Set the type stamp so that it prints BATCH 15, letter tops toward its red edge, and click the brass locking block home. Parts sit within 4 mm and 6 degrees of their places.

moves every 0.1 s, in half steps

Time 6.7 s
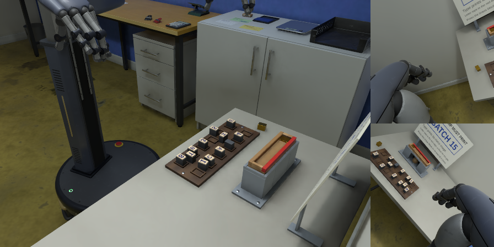C533 R449550398500600500591500459096t515488623i521606624m504606625r487607622l472604602e356469425 L531544467500600500409500541096t515512623i521394624m504394625r487393622l472396602e525515555

hold
Rm500498500
Ri498500500m500481499r500489501l500498501
Ri496500500m500456485r500458494l502476507
Ri495500500m502446462r502437467l506446496
Rm502461457r503451448l507440467
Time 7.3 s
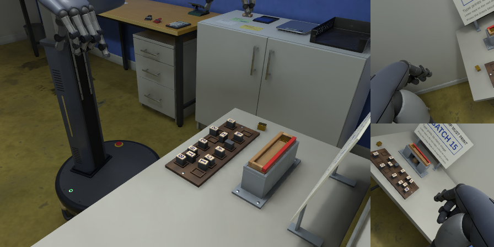C533 R449550398500600500591500459075t515488623i516605624m505551598r489548601l476560605e356469425 L531544467500600500409500541096t515512623i521394624m504394625r487393622l472396602e525515555

Ri498500500m502484471l505464455
Rl501491466
Rm500499494l500501485
Rm500500495r500501495
B505500500
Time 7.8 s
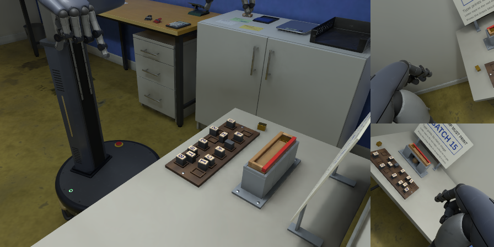C533 R449550398500600500591500459072t515488623i515606624m506543575r490540568l479539560e356469425 L531544467500600500409500541096t515512623i521394624m504394625r487393622l472396602e525515555

Rr500500498 B518500500
Rr500500499 B532500500
B537500500
B531500500
B516500500
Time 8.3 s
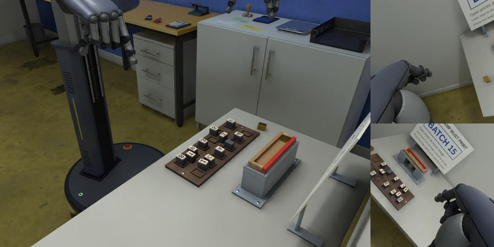C533 R463550392499600500591501459072t515488623i515606624m506543574r490540566l479539560e369469419 L545545461500600500409499541096t515512623i521394624m504394625r487393622l472396602e538515549

hold
hold
hold
hold
hold
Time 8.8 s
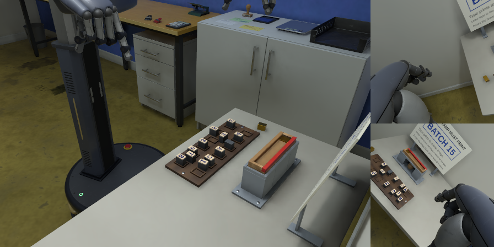C533 R461549393501600500591499459072t515488623i515606624m506543574r490540566l479539560e369468419 L543543462501600500409501541096t515512623i521394624m504394625r487393622l472396602e539515548

hold
hold
hold
hold
hold
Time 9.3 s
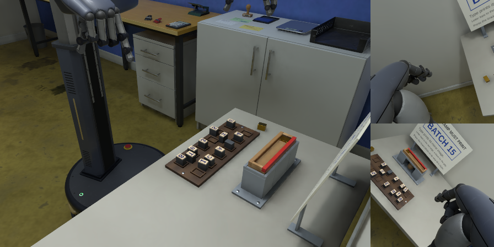C533 R462549392500600500591500459072t515488623i515606624m506543574r490540566l479539560e369469419 L544544461500600500409500541096t515512623i521394624m504394625r487393622l472396602e539515548

R506504498
R504508498503500501500e501512491
R502516499503502501500e499526481
R505526496503504503500e498538470
R510536494506504504500e504550462
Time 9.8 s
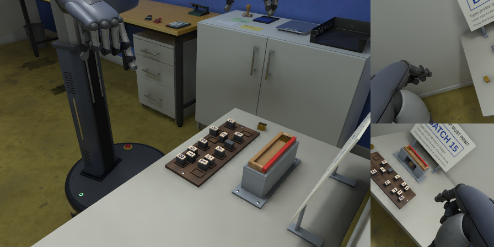C533 R463554392498600503591503458072t515488623i515606624m506543574r490540566l479539560e369473415 L544544461500600500409500541096t515512623i521394624m504394625r487393622l472396602e539515548

R517544493506504504500e506562456
R523550493506506504500e509574453
R530554494504508505500e520580450
R537558495502508506500e529590449
R545560499502510504500e538596452
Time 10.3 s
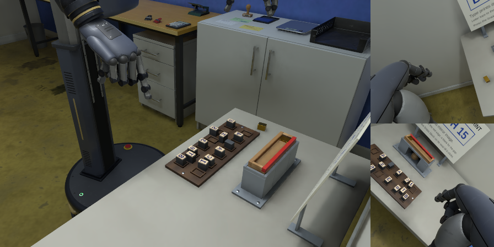C533 R471569390494600508587509452072t515488623i515606624m506543574r490540566l479539560e374494402 L545544461500600500409500541096t515512623i521394624m504394625r487393622l472396602e539516548

R552558500499512503500e547596457
R560554503496512502500e554594462
R566546507496512500500e560592468
R568540513495514498500e564586476
R567532515494514496500e565578484
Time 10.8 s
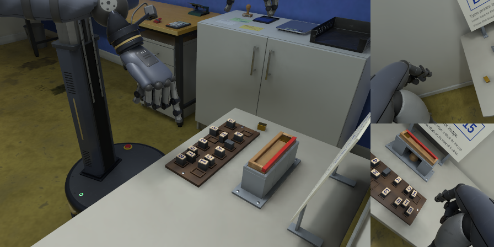C533 R488582392495600506581507442072t515488623i515606624m506543574r490540566l479539560e389519393 L545544461500600500409500541096t515512623i521394624m504394625r487393622l472396602e539515548

R566524518492512497500e564566488
R560518518494510496500
R551512518494510496500
R539508516494508496500
R529504512496506495500
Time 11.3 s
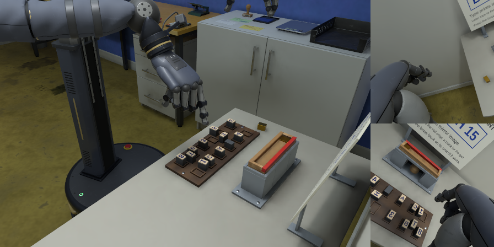C533 R502585396499600501576501435072t515488623i515606624m506543574r490540566l479539560e404533392 L545544461500600500409500541096t515512623i521394624m504394625r487393622l472396602e539515548

R516502506
R505500502
hold
hold
R504518498t500508502i500492502 L502496514
R507536497t500512502i500489502 L503492529
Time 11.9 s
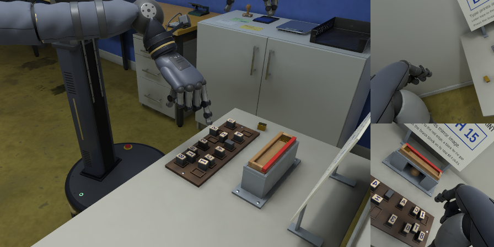C533 R504587396500600500575500434069t515490624i515603625m506543574r490540566l479539560e406535392 L545544462500600500409500541096t515512623i521394624m504394625r487393622l472396602e539515549

R510552498t500511501i500487501 L504488535
R512560497t500510500i500489500 L504488535
R510564498t500509499i500490499 L503490533
R507558497t500510500i500489500e511520506 L502490532
R504546498t500511500i500488500e508512503 L505490533
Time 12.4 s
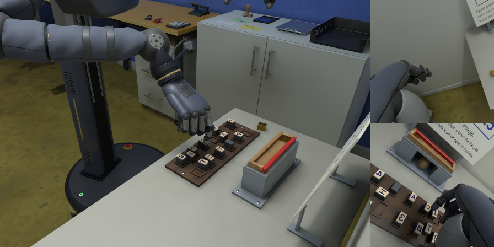C533 R506602396500600501575501434041t515508624i515583625m506543574r490540566l479539560e409542394 L545541471500600500409500541096t515512623i521394624m504394625r487393622l472396602e541515557

R502532499497500499500t500511500i500489500 L504490531
R500516500t500509500i500495500 L502494521
R500504500t500501499i500496499l500501499
Rt501513497i502483496m500500498r500501498l500501498
Rt500501500i500499500m500500501r500501500l501500500 L499500498
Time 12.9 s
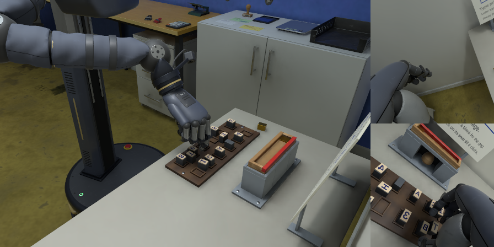C533 R507607395500600499575500434024t515518624i516572625m506543574r490540566l478539559e410543395 L546540475500600500409500541096t515512623i521394624m504394625r487393622l472396602e542515561

Rt500510499i500492499m500500499r500500499l501500499
R498508501t499500501i498502502m500500501r500500501l500500501
R498522501t499502501i499499501
R498524501502500499500t500502501i500499501
R498516501t500504500i500495500
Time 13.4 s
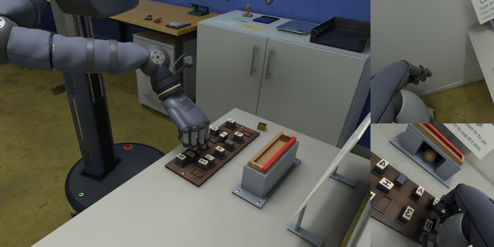C533 R506610396500600500575500434013t515526624i515566625m506543574r490540566l479539560e410545395 L546540475500600500409500541096t515512623i521394624m504394625r487393622l472396602e542515561

R500506500t500505500i500495500
Rt500505500i500495500
R500500500t500504499i500496499
Rt501509497i502491496m500500498r500500498l500500498
Rt501514496i502486495m500500497r500500497l501500497
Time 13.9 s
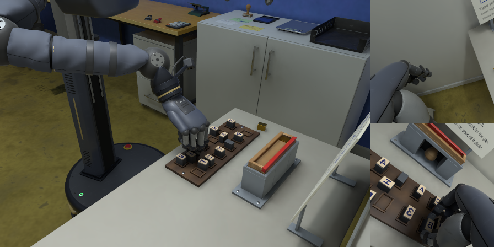C533 R506611395500600500575500434008t515529624i516561625m506543573r490540565l478539559e410545395 L546540475500600500409500541096t515512623i521394624m504394625r487393622l472396602e542515561

Rt501514496m500500497
R500490500t501514496i502487496m500500497r500500497l501501497
R500478500m500500497r500500497
R503460497m500500497r500500497l500500498
R510442494m500500497r500500497l500500498
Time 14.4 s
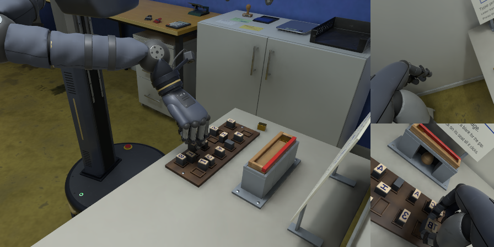C533 R506607395501600500575500434008t515530624i516561625m506544569r490540561l479540555e409543395 L546540475500600500409500541096t515512623i521394624m504394625r487393622l472396602e542515561

R526436478501502502500
R547438461m500500497r500501497l500501498
R564446450500500500500
R571458442m500500497l500501498
R574466439m500501498r499501499
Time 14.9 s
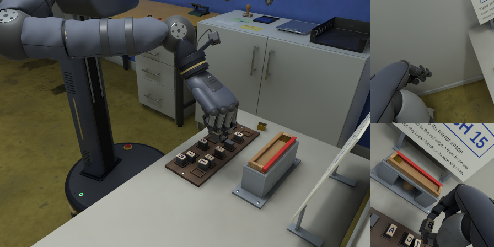C533 R521591383500600501575501433008t515530624i516561625m506544564r490541557l478541552e420542394 L546540475500600500409500541096t515512623i521394624m504394625r487393622l472396602e542515561

R574470439e575496508
R571480442e574494510
R566490444m500501499r500501499
R552500454
R538506467
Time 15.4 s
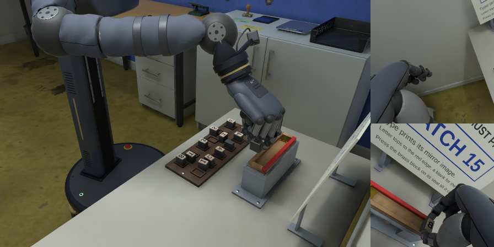C533 R539587369500600501575501434009t515530624i516561625m506546563r490542556l478541551e439541398 L546540475500600500409500541096t515512623i521394624m504394625r487393622l472396602e542515561

R521508483
hold
R500500500
hold
hold
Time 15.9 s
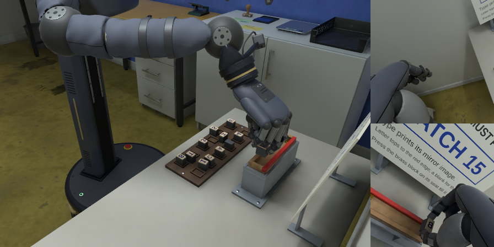C533 R540588368500600500575500433009t515530624i516561625m506546562r490543556l478541551e442541399 L546540475500600500409500541096t515512623i521394624m504394625r487393622l472396602e542515561

R500510500
R501522497500498500500
R501528497
R499522498
R498518501
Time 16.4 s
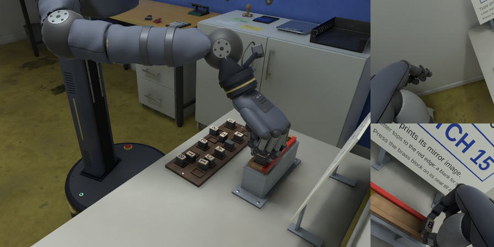C533 R540593367500600500575500434009t515530624i516561625m506546562r490543556l478541551e443543400 L546540475500600500409500541096t515512623i521394624m504394625r487393622l472396602e542515561

R497514499
R499510498
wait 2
Rt502513496i502488496
R497502499t501506499i501495499
Rt500499500i500501500
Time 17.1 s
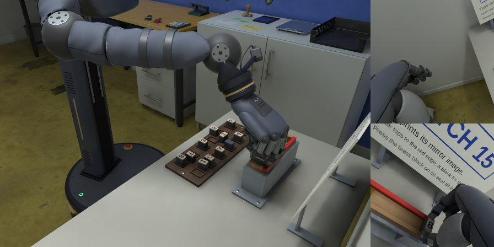C533 R540595367500600500575500434010t515529624i516562625m506546562r490543556l478541551e443544400 L546540475500600500409500541096t515512623i521394624m504394625r487393622l472396602e542515561

R499500498t500498500i500502500
R499496498t500497500i500503500
R500488500t500497500i500504500
R499474503t500494500i500508500m500500502r500498502l500499502
R495464509t500496500i499507500m500498507r500498506l500498505
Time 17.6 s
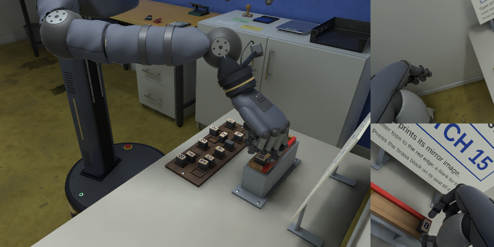C533 R540593367500600500575500434017t515524624i516567625m506546563r490542556l478541552e442543399 L546540475500600500409500541096t515512623i521394624m504394625r487393622l472396602e542515561

R483468531m500498507l500499504
R468482554t500499500m500499508
R458502570i500501500r500500502l501500502e446500486
R455518573m500500502r500500502
R458536572m500500502r500500502l500500502
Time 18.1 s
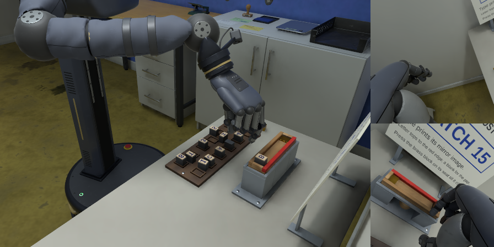C533 R531590381500600500575499434021t515522624i515572625m506543573r490540563l479540557e431543396 L546540475500600500409500541096t515512623i521394624m504394625r487393622l472396602e542515561

R462548566r500500502l500500502
R467556557r500500502
R473560544r500500502
R484554528500502500500l501500501
R493544514
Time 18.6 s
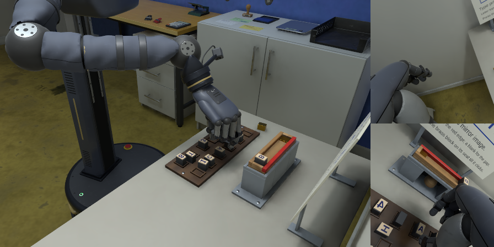C533 R523604394500600500575500434021t515521624i515573625m507543574r490540566l479540559e425549397 L546540475500600500409500541096t515512623i521394624m504394625r487393622l472396602e542515561

R497524503l500499501
hold
hold
hold
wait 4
R501510502t500505500i500495500
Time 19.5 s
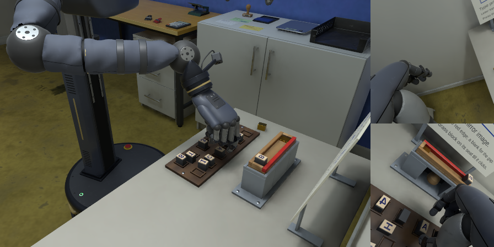C533 R523607394500600500575500433021t515521624i515573625m507543574r490540566l478539560e424550398 L546540475500600500409500541096t515512623i521394624m504394625r487393622l472396602e542515561

R502522504
R501522502t500505500i500495500
R501512502t500504500i500495500
R501504502500498500500t500504500i500495500
Rt500504500i500495500
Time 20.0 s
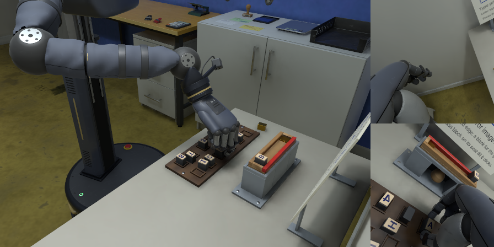C533 R523611395500600500575500434011t515528624i515565625m507543574r490540566l478539560e425551399 L546540475500600500409500541096t515512623i521394624m504394625r487393622l472396602e542515561

Rt500504500i500495500
R499498498t500502499i500497499
R499488498t500507498i501492498m500500498r500500498l501501498
R500474500t501513496i502488496m500500497r500500497
R504452498t501514496i502487496m500500497r500500497l501500497
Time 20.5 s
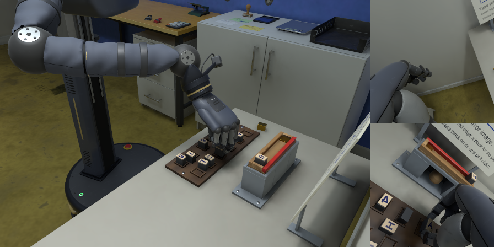C533 R523608395500600500575500434008t515530624i515562625m507544573r490540564l479540558e425550398 L546540475500600500409500541096t515512623i521394624m504394625r487393622l472396602e542515561

R509436490t501515496i502486496m500500497r500500497l501500497e508472488
R523428471m500500497r500500497
R535430455m500500497r500500497l500500498
R547440441m500500497r500500497l500500498
R554452432
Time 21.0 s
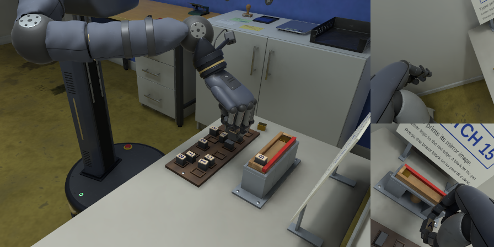C533 R530591386500600500575500434008t515530624i515562626m507544568r490540560l479539554e431544396 L546540475500600500409500541096t515512623i521394624m504394625r487393622l472396602e542515561

R556470431t502514496m500500497r500501497l500501498
R549488436
R538500450m500500497l500501498
R527506465
R515506483i502486495m500501498r499501499l500501499
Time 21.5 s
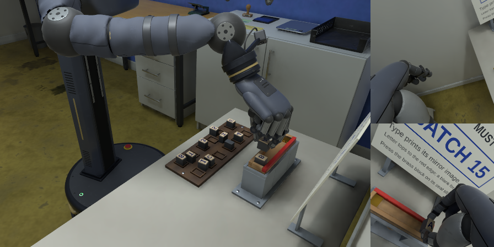C533 R542588371500600501575501434008t515530624i515562626m507544564r490541557l478541552e444542400 L546540475500600500409500541096t515512623i521394624m504394625r487393622l472396602e542515561

hold
R500500500
Rr500502499
hold
hold
R498514501
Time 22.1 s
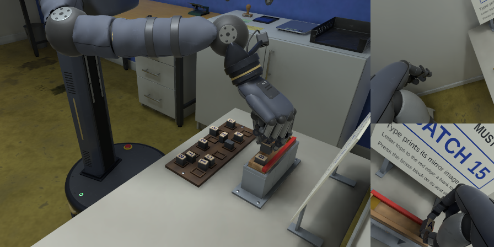C533 R543588370500600500575500434008t515530624i515562625m507545563r490543556l478542551e445542400 L546540475500600500409500541096t515512623i521394624m504394625r487393622l472396602e542515561

R498528501
R498528501
R500520500
R500516500
R498512501
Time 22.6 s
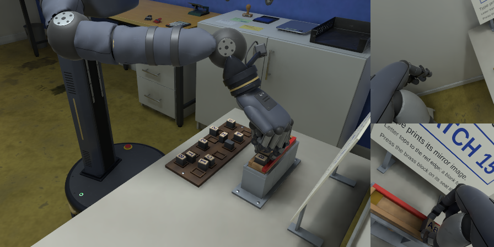C533 R543594370500600500575500434008t515530624i515562625m507545563r490543556l478542551e445544401 L546540475500600500409500541096t515512623i521394624m504394625r487393622l472396602e542515561

R497506499
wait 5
R500502500
hold
hold
R498502501t500507498i501493498
R497502499t499500500i500499500
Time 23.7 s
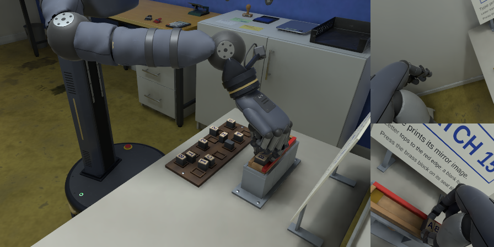C533 R542595370500600500575500434008t515530624i515562625m507545563r490543556l478542551e444545401 L546540475500600500409500541096t515512623i521394624m504394625r487393622l472396602e542515561

Rt500498500i500501500
Rt500498500i500503500
R499496498t501497500i500504500
R500490500t500493500i500509500m500500502r500499502l500499501
R498474501t500494500i500508500m500499506r500496504l500499504e496484491
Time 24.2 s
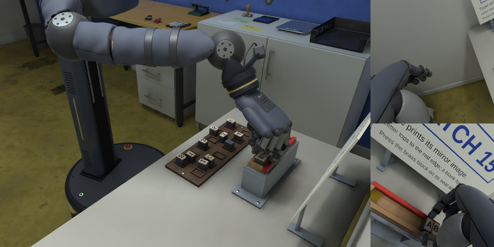C533 R542594370500600500575500434016t515525624i515568625m507545563r490543556l478541551e444544401 L546540475500600500409500541096t515512623i521394624m504394625r487393622l472396602e542515561

R491464504500498500500r500499505l500499503
R468468516500490500500i500501500m499500506r500499503l501499505
R442482526500484500500m499500506r500501504
R422500532500482500500l501499504
R419518534502480499500m500500502r500500503
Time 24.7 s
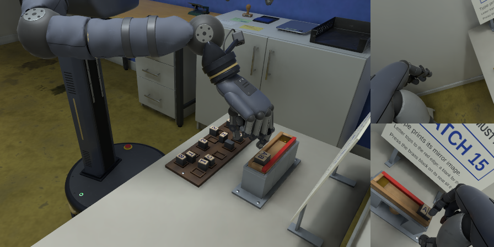C533 R534588373500600499580499440022t515521624i515572625m506544573r490541562l479540557e430542395 L546540475500600500409500541096t515512623i521394624m504394625r487393622l472396602e542515561

R423536534503478501500m500500501
R431548531501480502500r500500502
R440558527500480500500r500499501
R450562521502480499500r500499501
R468554511503480501500
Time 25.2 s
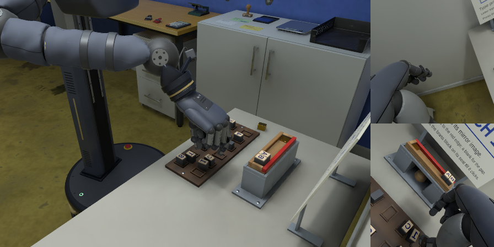C533 R514602382500600500591499458022t515521624i515572625m506543574r490540566l479539559e412541393 L546540475500600500409500541096t515512623i521394624m504394625r487393622l472396602e542515561

R484542504501482502500
R496524502500488500500
hold
hold
hold
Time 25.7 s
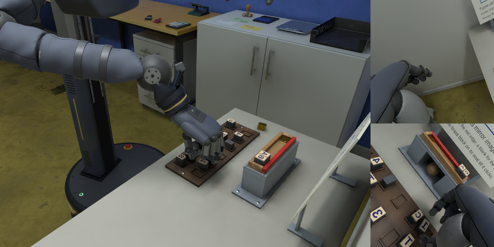C533 R512607382500600500594500466022t515521624i515572625m506543574r490540566l479539559e410542394 L546540475500600500409500541096t515512623i521394624m504394625r487393622l472396602e542515561

hold
hold
hold
R501498502
hold
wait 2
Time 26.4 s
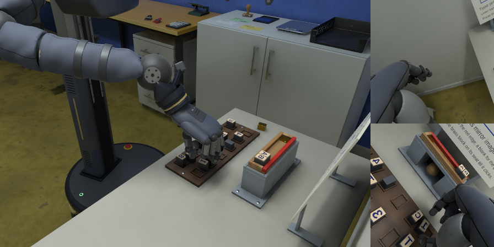C533 R512607383500600500594500466022t515521624i515572625m506543574r490540566l479539559e410542394 L546540475500600500409500541096t515512623i521394624m504394625r487393622l472396602e542515561

R500512500t500505500i500495500
R501522502500498500500
R501520502t500505500i500495500
R500512500500498500500t500504500i500495500
Rt500504500i500495500e504494498
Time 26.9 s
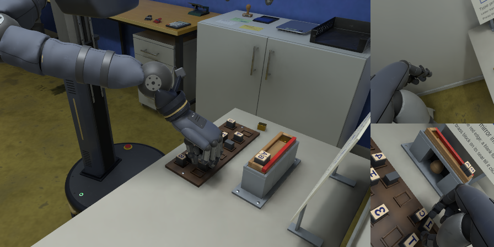C533 R512611383500600500595500467013t515527624i516566626m506543574r490540566l479539559e411543394 L546540475500600500409500541096t515512623i521394624m504394625r487393622l472396602e542515561

Rt500504500i500495500
Rt500504500i500494500
R500498500t500503499i500496499
R500488500t500509497i501491497m500500498r500500498l500500498
R502474499t501514496i502486495m500500497r500500497
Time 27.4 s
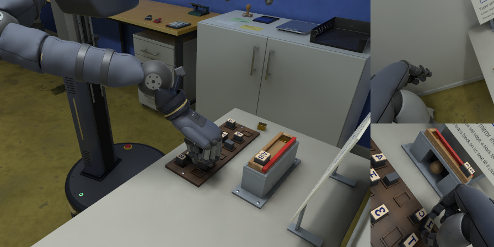C533 R512609383500600500595500468009t515529624i515562625m506544573r490540565l479539558e411542394 L546540475500600500409500541096t515512623i521394624m504394625r487393622l472396602e542515561

R506454500500506500500t501514496m500500497r500500497l501500497
R513440501500510500500t502515496i502486496m500500497r500500497
R537434500500512500500m500500497r500500497l501501498
R563436500500514500500m500500497r500500497l500501498
R581446501500514500500
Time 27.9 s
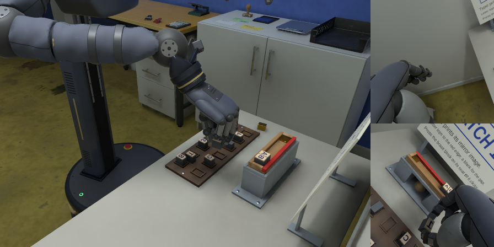C533 R522594383500600500591500458008t515530624i515562626m506544568r490540560l479540554e417540393 L546540475500600500409500541096t515512623i521394624m504394625r487393622l472396602e542515561

R589456500498514501500m500500497r500501497l500500498
R593466500498514501500
R593474500500512500500m500500497l500501498
R587488501500512500500m500500497r499501498
R581498501498512501500
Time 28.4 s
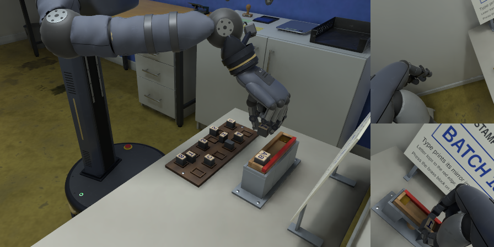C533 R546587383499600501585501448008t515530624i515562626m506544564r490541557l478541552e442543399 L546540475500600500409500541096t515512623i521394624m504394625r487393622l472396602e542515561

R563506500497508499500
R543508499m500501499r500502499l500501499
R519506499e520494507
R504500500
hold
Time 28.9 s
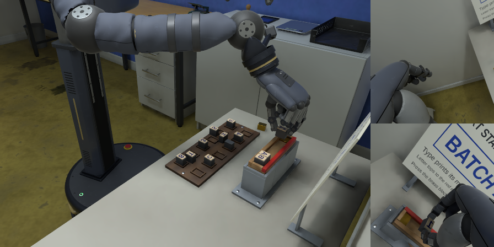C533 R554588383500600500584500446009t515530624i515562626m506545563r490543556l478542551e453542404 L546540475500600500409500541096t515512623i521394624m504394625r487393622l472396602e542515561

hold
R500516500500504500500
R501528502500506500500
R501528502
R500520500
